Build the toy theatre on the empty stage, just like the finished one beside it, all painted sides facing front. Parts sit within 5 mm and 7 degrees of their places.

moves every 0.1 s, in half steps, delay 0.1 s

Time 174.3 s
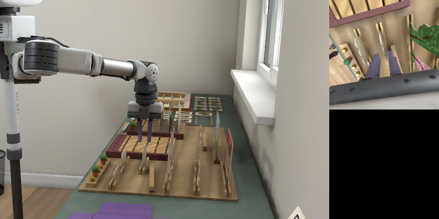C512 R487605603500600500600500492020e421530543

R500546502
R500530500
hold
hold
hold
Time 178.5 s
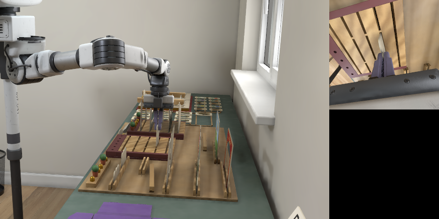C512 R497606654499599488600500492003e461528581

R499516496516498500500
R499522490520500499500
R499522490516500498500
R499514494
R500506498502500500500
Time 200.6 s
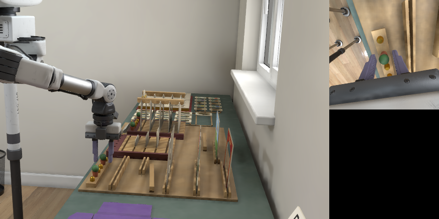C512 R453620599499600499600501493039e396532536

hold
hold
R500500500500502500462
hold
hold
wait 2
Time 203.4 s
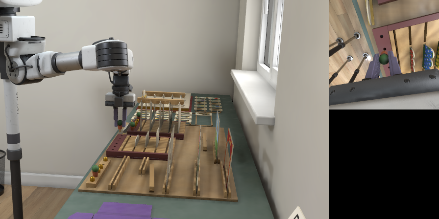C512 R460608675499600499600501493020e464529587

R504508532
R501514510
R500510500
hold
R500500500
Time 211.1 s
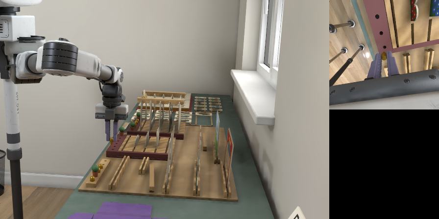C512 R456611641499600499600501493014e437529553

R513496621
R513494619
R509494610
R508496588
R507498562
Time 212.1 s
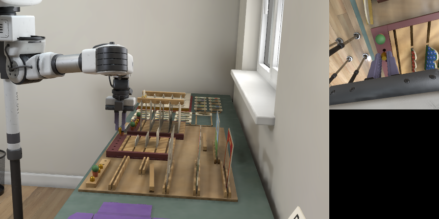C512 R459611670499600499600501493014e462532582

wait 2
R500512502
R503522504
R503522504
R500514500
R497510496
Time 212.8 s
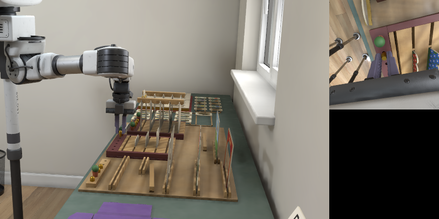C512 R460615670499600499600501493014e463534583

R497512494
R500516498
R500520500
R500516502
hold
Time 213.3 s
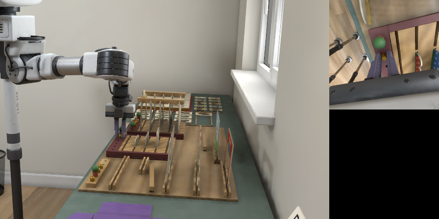C512 R459619669499600499600501493014e463536583

hold
hold
R500502500500502500513
hold
hold
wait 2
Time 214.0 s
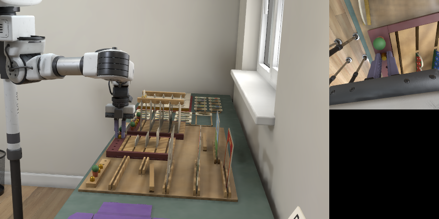C512 R459619670499600499600501492019e463536583

hold
hold
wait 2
R501480496e495494493
R501460490e490486483
R497456466
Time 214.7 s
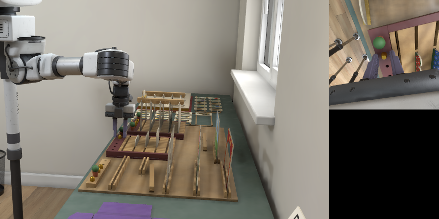C512 R459615669499600499600501492027e462535581

R494468440
R492486412
R489498394
R488504387
R488504387
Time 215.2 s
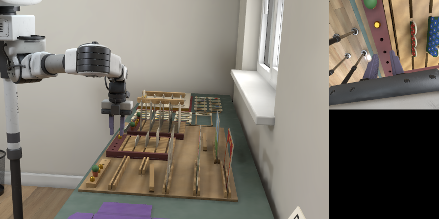C512 R457612647499600500600501492027e446531561

R490506386
R490506386
R490504386
R488504387498498498500
R490504384e373492455
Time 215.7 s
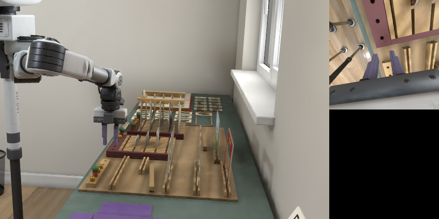C512 R455613619499600500600501493027e416527542

R490504386
R491504390
R490504398
R491504420
R494502444
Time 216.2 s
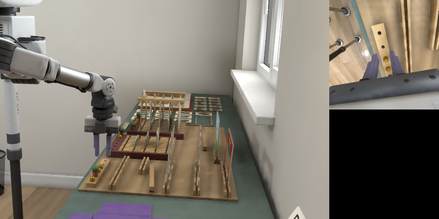C512 R452614592500600500600500493027e389526536

R498500472
R501500490
hold
hold
hold
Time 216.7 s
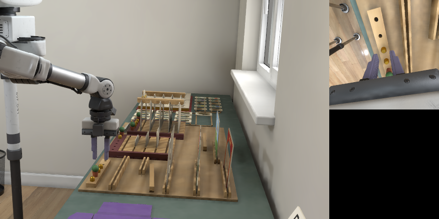C512 R452614590500600499600500493027e386525536

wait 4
R499514504
R499530504
R499538504
R500534500500502500500
R500520500
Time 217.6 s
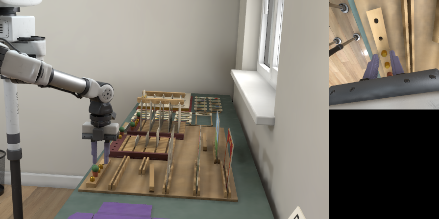C512 R452620590500600499600500493027e388529535

R500508500
hold
hold
R500500500500500500473
hold
hold
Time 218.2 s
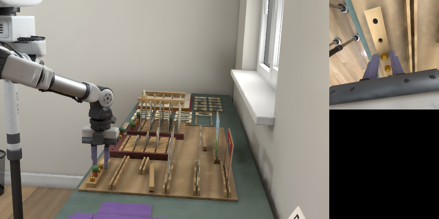C512 R452621591499600499600500492019e389530535

hold
hold
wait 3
R500478502
R501458508
R502450530
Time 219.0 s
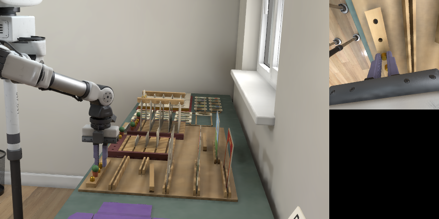C512 R452617591500600499600500492014e388527536

R506458558
R511474589
R513488607
R510496618
R513496619
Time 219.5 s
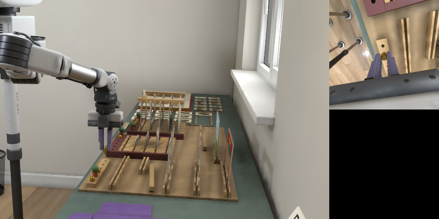C512 R454611612499600499600500492014e409525540

R511496620
R513496619e630520561
R512496617502500500500e621516570
R512494617e614512581
R510494614
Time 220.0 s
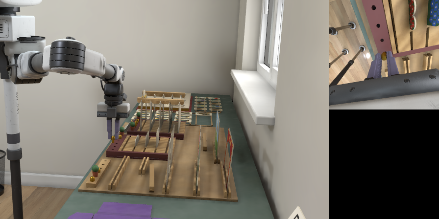C512 R457610642500600499600500492014e441528557

R511496606
R508498584
R506498560
R502504532
R502512512
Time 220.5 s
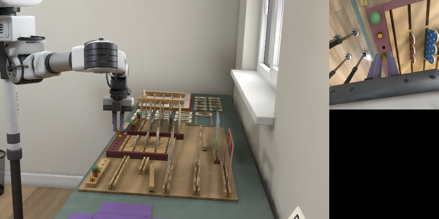C512 R459610661500600499600500492014e457529574

R500512500
hold
hold
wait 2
R500512502500500502500
R501522504
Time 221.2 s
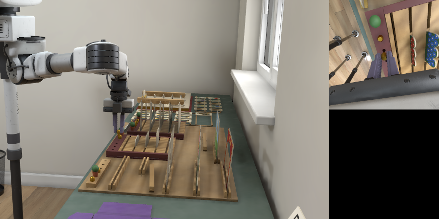C512 R459612661499600499600501492014e457531574

R501522504
R500514498
R499510494
R499512494
R500516498
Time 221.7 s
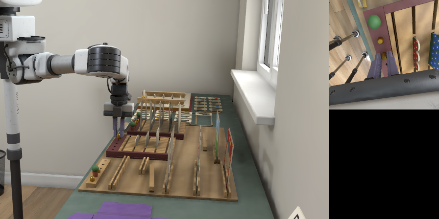C512 R459616661499600499600501492014e458533574

R500520502500498500500
R500514502
R500506502
hold
hold
R500500500500500500513
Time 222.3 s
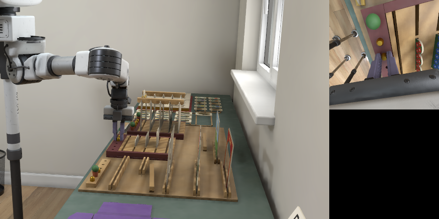C512 R459619661499600499600501493014e458534575

hold
hold
hold
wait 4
R500480498
R499462490
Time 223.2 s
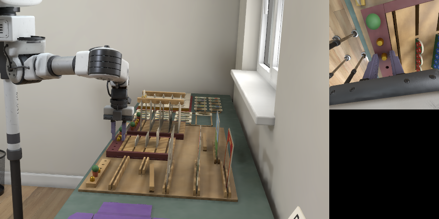C512 R459619661499600499600501493027e458534574

R497458466
R495470438
R491486410
R491498394
R490504386
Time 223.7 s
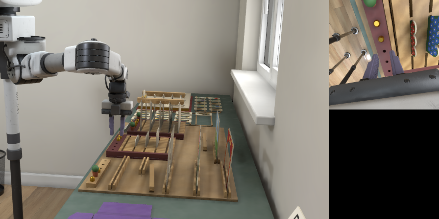C512 R458611647499600499600501493027e443528559

R490506386
R488504387
R488504385
R488504385
R490506386e375496457
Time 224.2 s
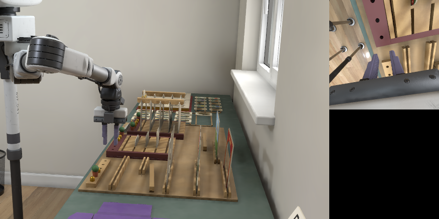C512 R455612616499600500600501493027e413525541

R490506386e381498470
R490506386e386496480
R489504391e398492490
R490504398e413494496
R493502418e435496499
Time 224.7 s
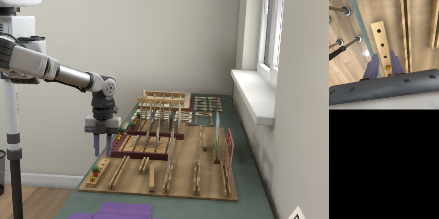C512 R452614588499600500600501493027e385524536

R496502442
R498502470
hold
hold
hold
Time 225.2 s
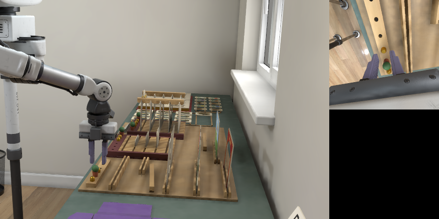C512 R451614581499600500600501493027e380524536

hold
R501514504498502498500
R499528506
R499536506
R500534502
R500522500
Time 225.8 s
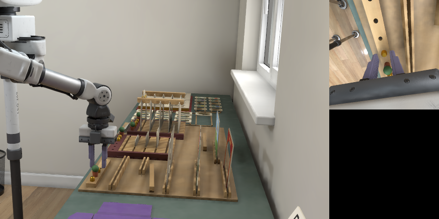C512 R451619581499600499600501492027e382528535

hold
hold
hold
R500500500500500500473
hold
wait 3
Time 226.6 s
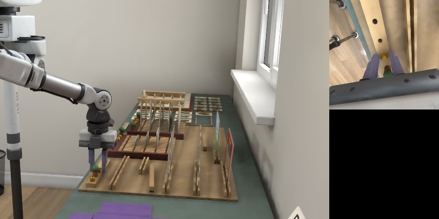C512 R451621581499600499600500492024e382528535

hold
hold
hold
R500478502
R501458508
R504450532
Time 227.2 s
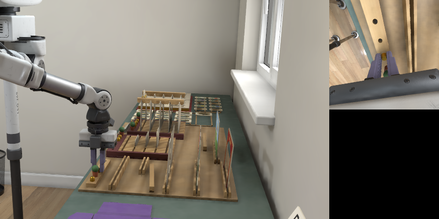C512 R451619582499600499600500492014e381526536

R506458560
R511474589
R511488608
R512496617
R512496617
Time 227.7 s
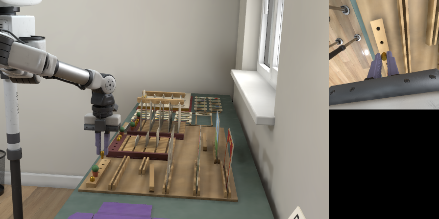C512 R453611601499600498600500492014e400523538

R511496620
R511496620
R513496619
R512496617
R512496613
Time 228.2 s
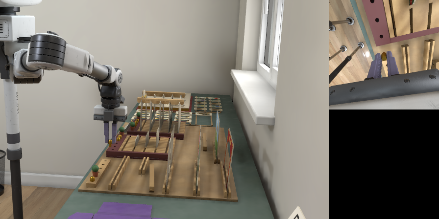C512 R456610630499600498600500492014e433525551

R511496606
R508496584e573514560
R504498560
R502506530502500500500
R501514510
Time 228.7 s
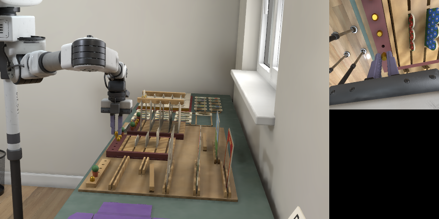C512 R458610652500600498600500492014e450527566

hold
hold
hold
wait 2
R501512504
R501522506
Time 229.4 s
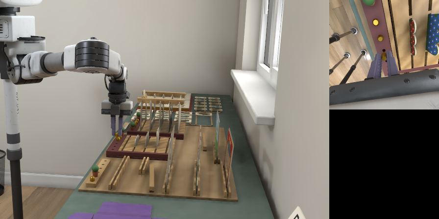C512 R458612652500600499600500492014e451529566

R500524502
R500516498
R499510494
R499510496
R500516498
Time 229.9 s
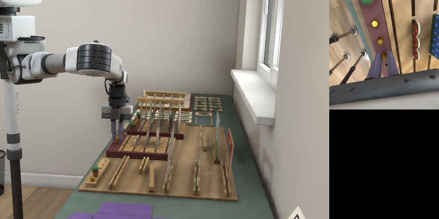C512 R458616652500600499600500492014e451531566

R500520500
R500516502
hold
hold
R500502500500498502513
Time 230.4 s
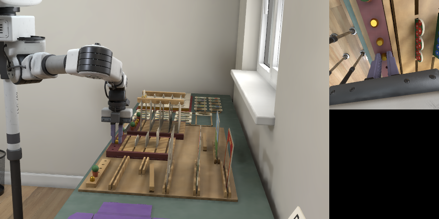C512 R458619652500600499600500492014e452532567

hold
R500502500500500500500
hold
hold
R500500500
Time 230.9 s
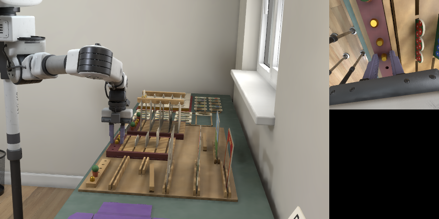C512 R458619652499600499600501493027e452532567

hold
hold
R500478498
R499458490
R497452462
R495464432
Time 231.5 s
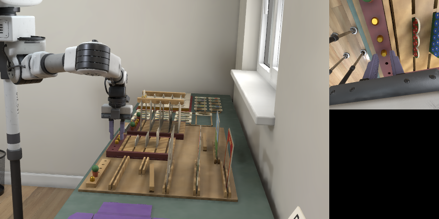C512 R458613649499600499600500493027e448528564

R493478404
R491488390
R487494381
R489496380
R489496380
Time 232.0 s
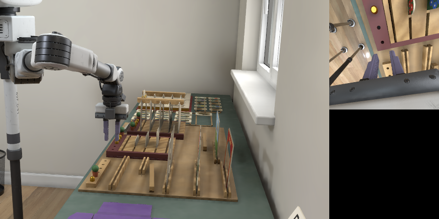C512 R455609619499600499600501493027e420524544

R489494380
R489494380
R489494380
R490494382
R490494382
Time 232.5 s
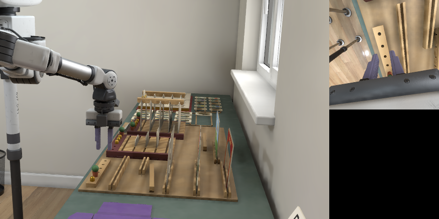C512 R453608590499600500600501493027e388521537

R489494380e407504501
R490496382e418508503
R489504394
R492516414
R496532446
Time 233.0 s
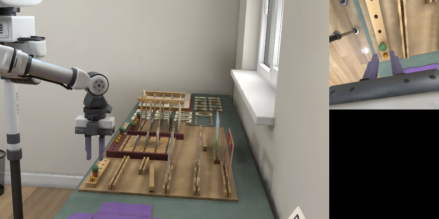C512 R450608566499600500600501493027e369524538

R498540474
R501528492
hold
hold
hold
hold
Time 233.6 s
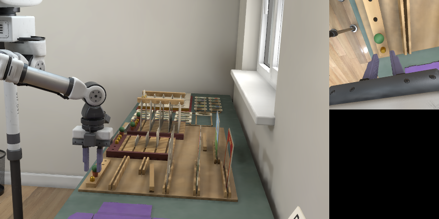C512 R450614562499600500600501493027e369526537

R498516502
R497532505
R497540506
R500534502
R500520500
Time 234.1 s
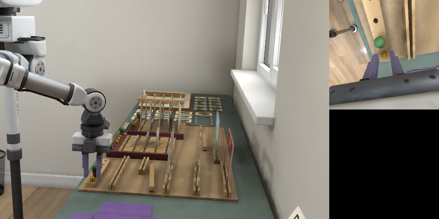C512 R450621563499600500600501493027e370530536

R500508500
hold
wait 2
R500500500498500500473
hold
hold
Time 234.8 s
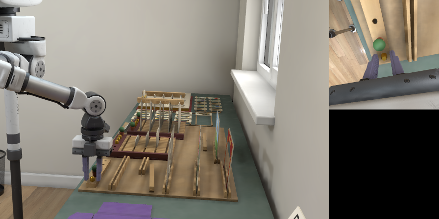C512 R450622563499600499600501493027e371530536

hold
hold
hold
hold
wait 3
R500478500
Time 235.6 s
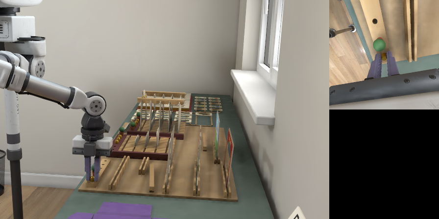C512 R450621563499600499600501493014e371530536

R500454500
R500428502
R501418508
R502432532
R504458558
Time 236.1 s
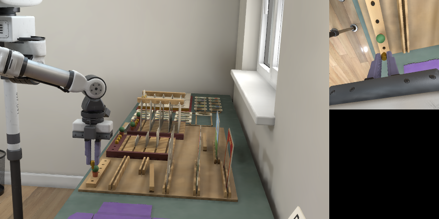C512 R450606565499600499600501492014e368521538

R508486586
R510502604
R512510613
R512510615
R512510615
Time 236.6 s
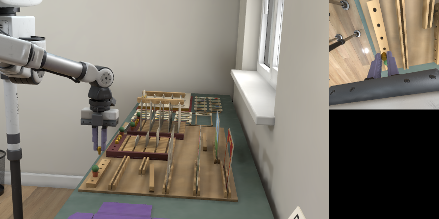C512 R452605590499600498600501493014e386519538

R510510616
R510510616e619514516
R510510616e625516525
R512510615
R512510615
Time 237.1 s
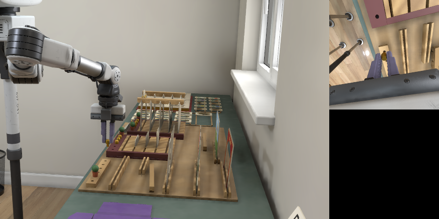C512 R455608622499600498600501493014e417521544

R510510612
R508508602
R507506580
R506506558
R504510530
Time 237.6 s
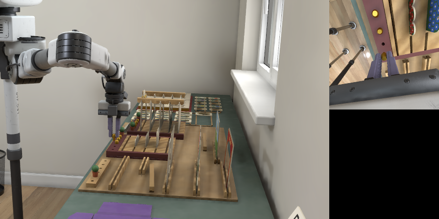C512 R457610642499600498600501492014e441523558

R501514510
R500512500
hold
hold
hold
hold
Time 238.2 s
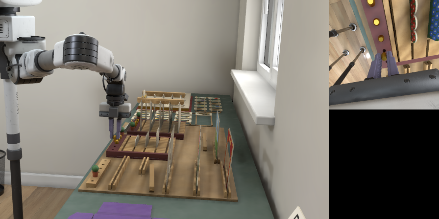C512 R457612643499600498600501493014e443525560

R502510502502500500500
R503522504
R502522502
R500516498
R499510494
R499510494
